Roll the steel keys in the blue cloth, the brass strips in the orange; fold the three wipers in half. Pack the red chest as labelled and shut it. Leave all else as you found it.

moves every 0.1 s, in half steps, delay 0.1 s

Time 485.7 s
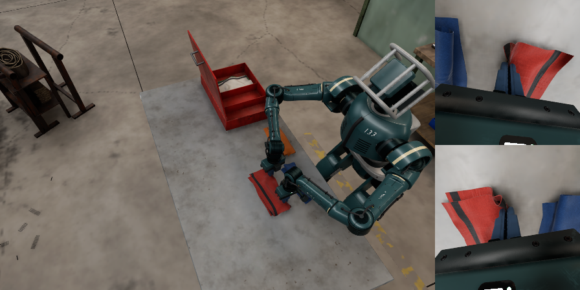C551 R558826457500600500588500548002e564760532 L570827419496600499410496457002e622766365

R499500502501510498500 L501496498499506497500
R498492499500516500500 L501486498499512496500
R496482499500520500500 L500476500502512494500
R494470498500520500500 L502466501501512496500
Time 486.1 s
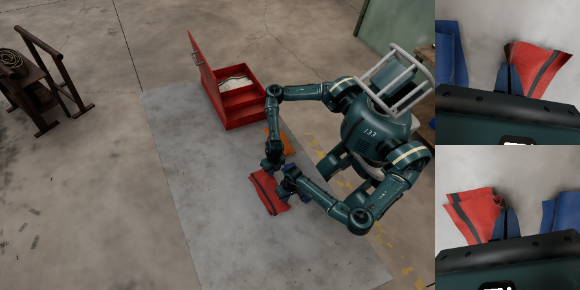C551 R558824457500600500592500538002e564759532 L570824419499600500407499463002e621764365

R490458498500512500500 L497456501501508498500
R487448502 L491446501
R486440503 L489440502
R490436505502502501500 L487436502e489462507
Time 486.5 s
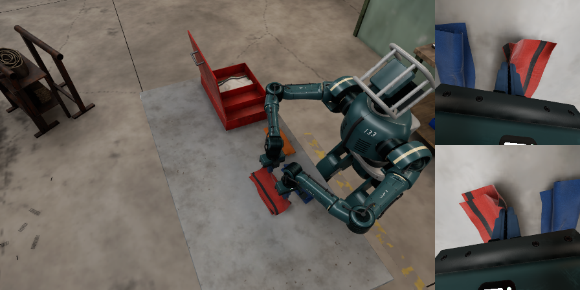C551 R556814457500600500594500534002e564755532 L569814420500600500406500467002e620759365

R494436506502506501500 L489436502500506500500
R497440508500510500500e502466507 L488440504500512500500e497480503
R501444509500512500500 L488444504500512500500e490472511
R504444512500512500500 L490444505498512499500
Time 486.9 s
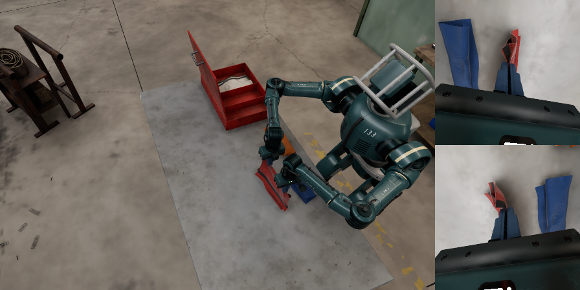C551 R555799459500600500596500527002e564747534 L566799421500600500404500473002e618752367

R506444513500512500500 L489444507500512500500
R509452512501512498500 L491452507500512500500
R506470506 L492470504
R503490503502502501500
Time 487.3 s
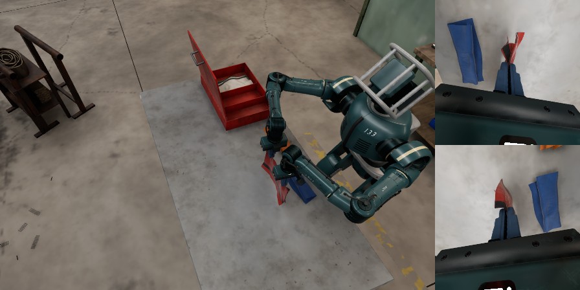C551 R556789461501600500598499520002e565743536 L564789422500600500402500480002e616747370

L500500500
hold
hold
hold
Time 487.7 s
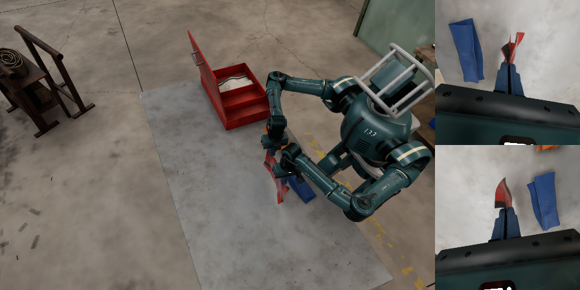C551 R556789461500600500598500520002e565742536 L564789422500600500402500480002e616747370

hold
R498502499 L500502500
hold
R499502502
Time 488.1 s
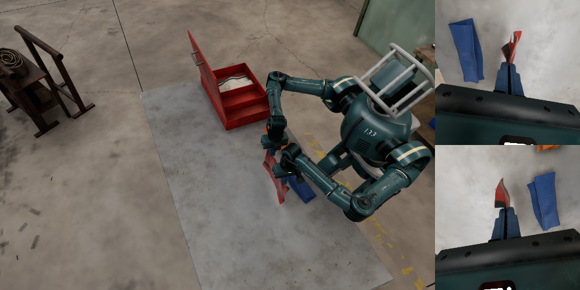C551 R556789461500600500598500520002e565743535 L564789422500600500402500480002e616747370

hold
hold
R500500500
hold
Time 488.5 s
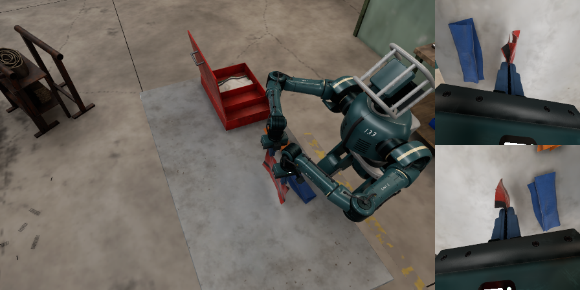C551 R556789461500600500598500520002e565743536 L564789422500600500402500480002e616747370

hold
hold
hold
hold
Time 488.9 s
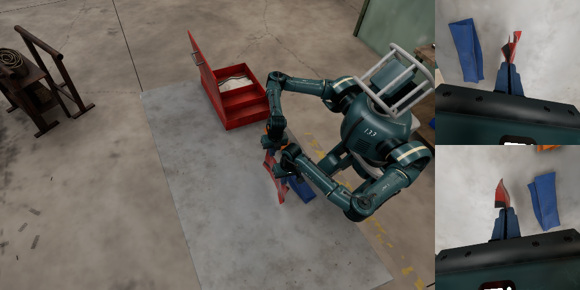C551 R556789461500600500598500520002e565743536 L564789422500600500402500480002e616747370

hold
hold
hold
hold
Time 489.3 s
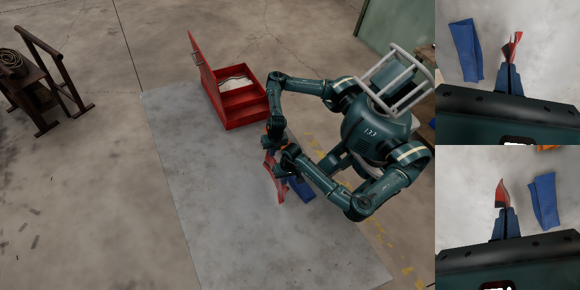C551 R556789461500600500598500520002e565743536 L564789422500600500402500480002e616747370

hold
hold
hold
hold
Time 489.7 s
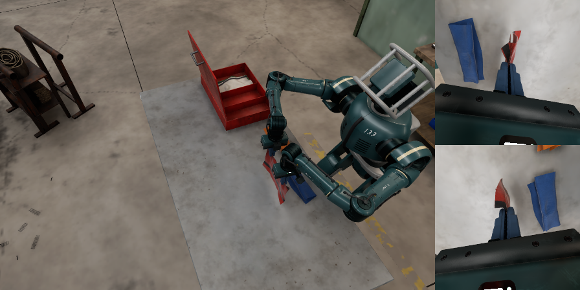C551 R556789461500600500598500520002e565743536 L564789422500600500402500480002e616747370

hold
hold
R510488508500516500500 L487488506500516500500
R520476516500530500500 L476476513500530500500
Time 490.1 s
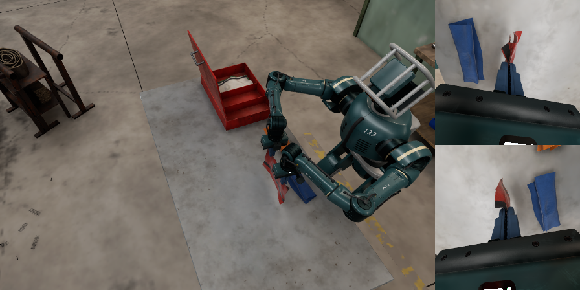C551 R557788462500600500599500515002e565742536 L563788422500600500401500485002e615746371

R522472521500534500500 L474472518500534500500
R523474519500534500500 L474474518500534500500
R522476515500534500500 L474476518500534500500
R521478512501534498500 L474478518499534502500
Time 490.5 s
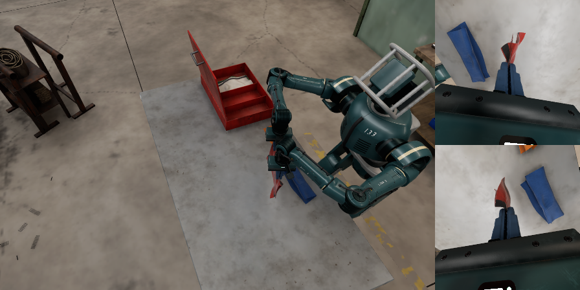C551 R563782466500600500599500486002e566739540 L557782427500600500401500514002e611743378

R519482511501534498500 L476482519499534502500
R520484509500534500500 L478484520500534500500
R519486507500532500500 L479486522500532500500
R518488504500530500500 L481488523499530502500
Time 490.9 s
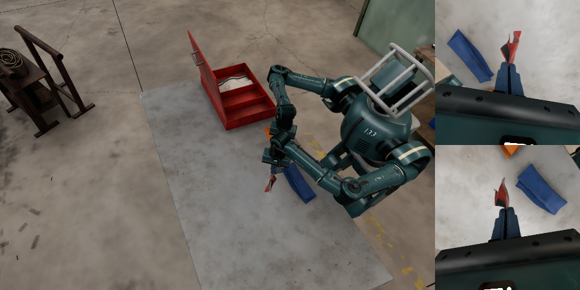C551 R567778468500600500592500462002e567737542 L552778432500600500408500538002e608741385

R516488504500528500500e504484506 L481490523499528502500
R516488504500528500500 L481490523500528500500
R516490504500528500500 L481490523500528500500
R516492504501528498500 L481490523500528500500
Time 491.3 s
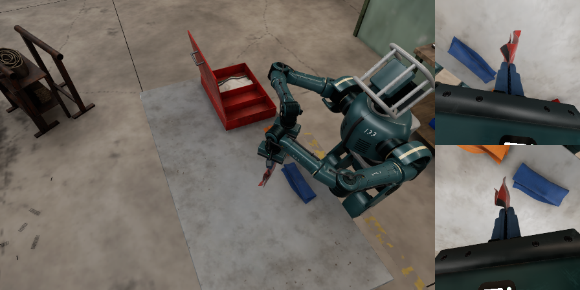C551 R570776469500600500582500443002e568735543 L548776437500600500418500557002e606739392

R514492503500528500500 L483492524500528500500e494486534
R513494500500528500500 L485494524499528502500
R511496500500528500500 L486496527501528503500
R511498500500526500500 L487498525502526501500
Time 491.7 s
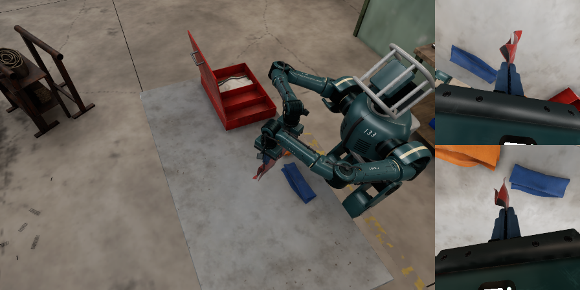C551 R573775469500600500570500428002e568733543 L545775442500600500430500572002e604737400

R507500498500516500500 L490500516500516500500
hold
hold
hold
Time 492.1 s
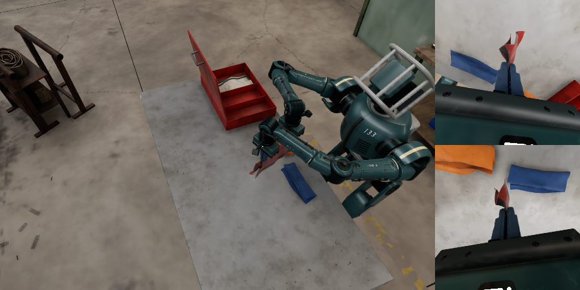C551 R574775469500600500565500424002e568733543 L543775444500600500435500576002e604737403

hold
hold
hold
hold
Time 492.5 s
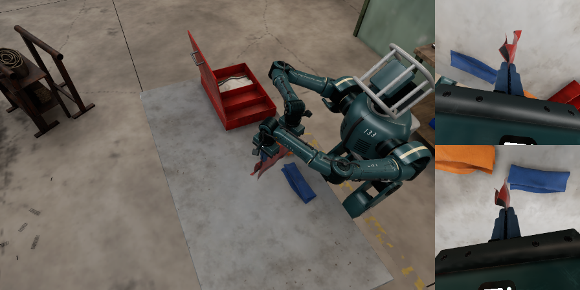C551 R574775469500600500565500424002e568733543 L543775444500600500435500576002e604737403

B500497498
B501493493
B502488488
B502483483
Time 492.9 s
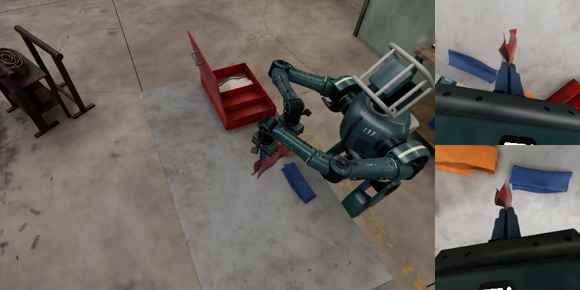C551 R572775473500600500563500422002e568733547 L542775448500600500437500578002e601737407

R499500502 B502478478
B503473474
B503470471
B503468469
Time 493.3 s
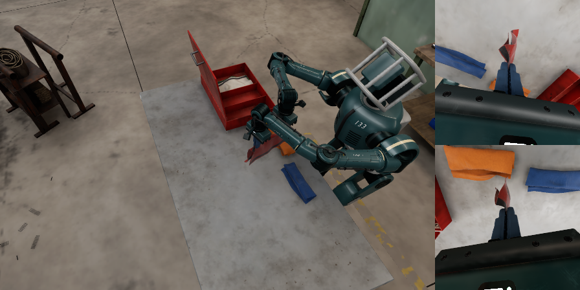C551 R568775491500600500557500418002e569733566 L535775469500600500443500582002e592737423

B504466467
R500500500500502500500 B504464465
B503464465
B503465465
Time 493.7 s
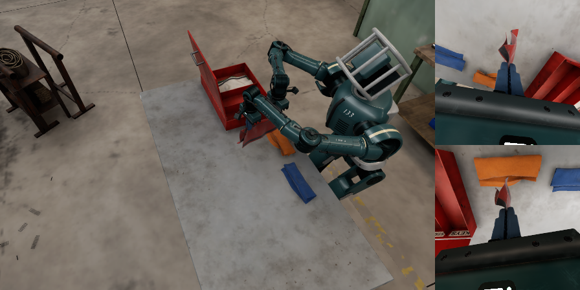C551 R563775520500600500546500411002e573733590 L529775502500600500453500588002e580737446

B503466467
B504468469
B503470471
B503474474
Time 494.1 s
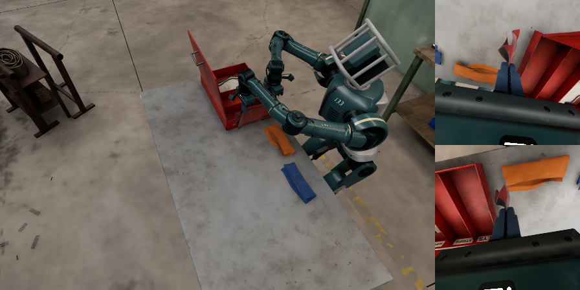C551 R562775540500600500538500408002e579733612 L526775525500600500461500592002e572737468

B502478478
B502483483
B502488488
B501493493
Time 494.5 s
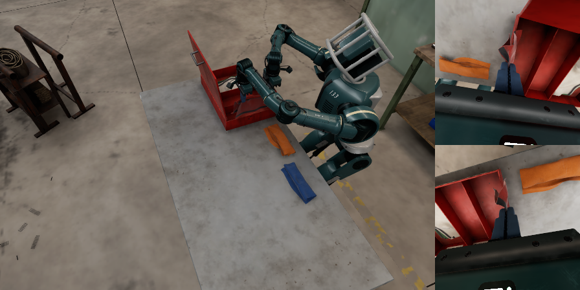C551 R563775554500600500533500406002e584733625 L526775541500600500466500594002e568737481

B500497497
B501498500
B502495501
B503491500
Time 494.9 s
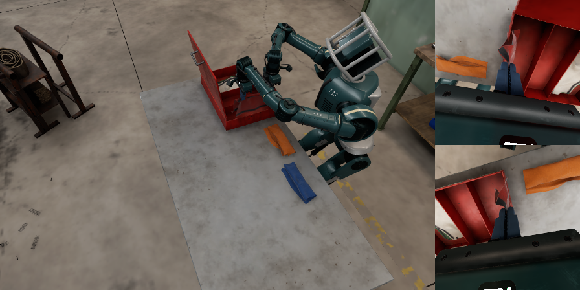C551 R562775555500600500533500406002e584733626 L525775542500600500466500594002e568737483

B504487500
B506484500
L500500500 B507482500
B508479500
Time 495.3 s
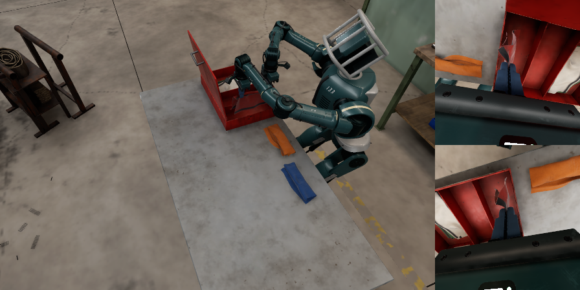C551 R560775563500600500533500406002e581733633 L523775550500600500466500594002e566737489

B509476500
B509474500
B510472500
B511469500
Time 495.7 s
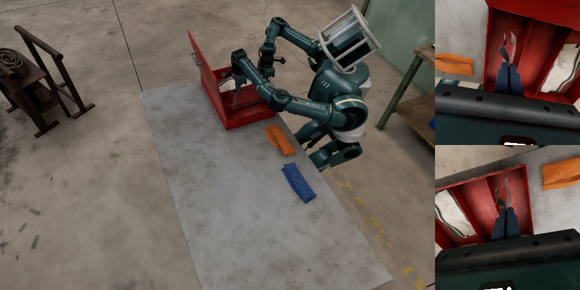C551 R556775575500600500533500406002e577733645 L519775562500600500466500594002e562737501

B512467500
B513466500
B513465500
B513463500
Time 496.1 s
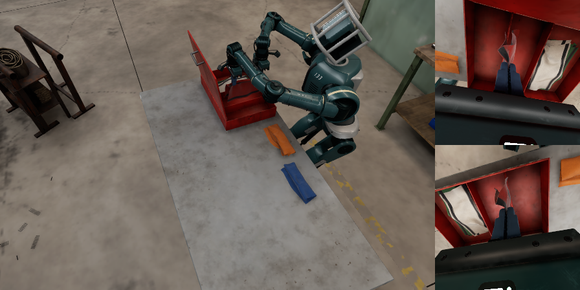C551 R551775588500600500533500406002e572733660 L514775575500600500466500594002e556737516

B514462500
B514462499
R500500500 B514462499
B514461500
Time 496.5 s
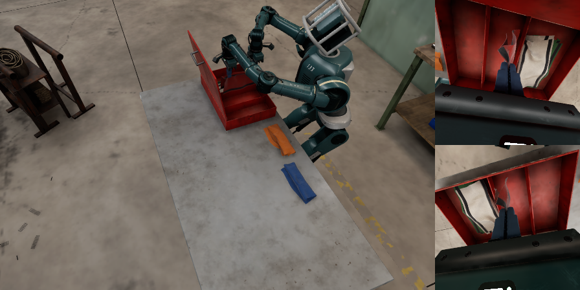C551 R545775608500600500533500406002e566733677 L508775595500600500467500594002e550737533

B514461501
B514462500
B513464500
B513465500
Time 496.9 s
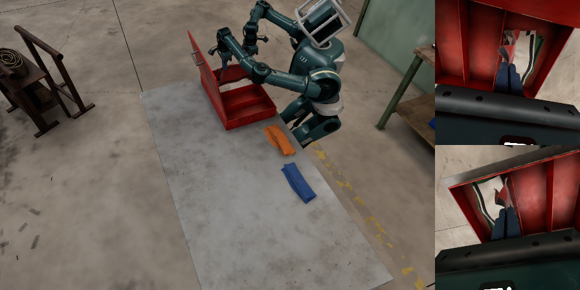C551 R540775623500600500533500406002e561733694 L502775610500600500466500594002e545737550

B512466500
B512467500
B511469500
B511472500
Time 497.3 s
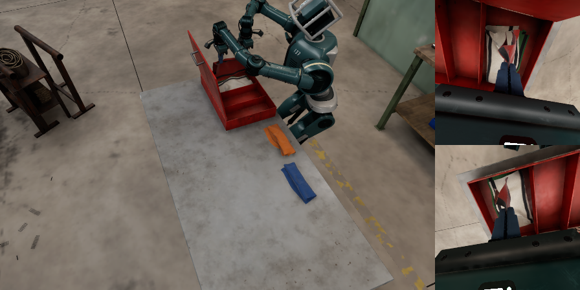C551 R535775637500600500533500406002e556733709 L497775624500600500466500594002e540737565

B510474500
B508477500
B507479500
B507482500
